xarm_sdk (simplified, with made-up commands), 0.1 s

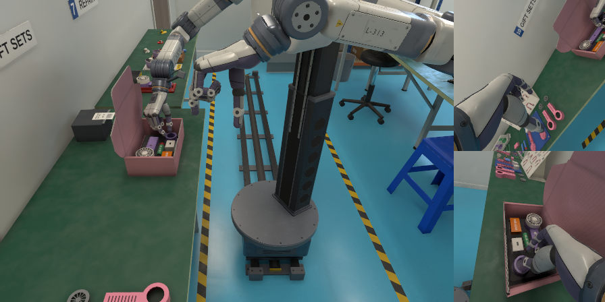R 491 -89 63, -16 29 -94, 88 47 -1, 5, tips 15 33 124, 16 62 125, 7 43 73, -10 40 64, -22 39 58. L 557 391 392, 32 11 -94, -67 73 -14, 51, tips 15 6 125, 21 -77 126, 6 -44 74, -10 -40 66, -21 -39 60. Camera 780 826 671, -41 -69 -60, -86 51 0
right.set_servo_cartesian([490.6, -89.1, 63.1, -179.6, -19.7, 117.9])
right.set_gripper_position(42)
right.move_thumb(14.9, 32.8, 124.1)
right.move_index(15.6, 61.7, 125.3)
right.move_middle(6.6, 43.2, 73.4)
right.move_ring(-9.6, 40.0, 63.8)
right.move_little(-21.6, 39.3, 58.2)
left.set_servo_cartesian([556.7, 390.6, 392.1, -171.4, 18.2, -134.8])
left.set_gripper_position(455)
left.move_thumb(15.2, 6.3, 124.6)
left.move_index(20.7, -76.6, 125.8)
left.move_middle(6.2, -43.6, 74.4)
left.move_ring(-9.6, -39.8, 66.3)
left.move_little(-21.1, -39.0, 59.7)

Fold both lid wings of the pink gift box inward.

right.set_servo_cartesian([490.5, -88.8, 90.4, -179.5, -19.7, 117.9])
right.set_gripper_position(41)
right.move_thumb(15.0, 33.3, 124.1)
right.move_index(15.5, 61.8, 125.2)
right.move_middle(6.6, 43.4, 73.2)
right.move_ring(-9.6, 40.0, 65.5)
right.move_little(-21.4, 39.2, 58.4)
left.set_servo_cartesian([556.6, 390.5, 392.0, -171.5, 18.2, -134.9])
left.set_gripper_position(456)
left.move_thumb(15.6, 5.8, 124.9)
left.move_index(20.7, -76.7, 125.8)
left.move_middle(6.2, -43.6, 75.0)
left.move_ring(-9.7, -39.8, 66.3)
left.move_little(-20.6, -38.8, 59.1)
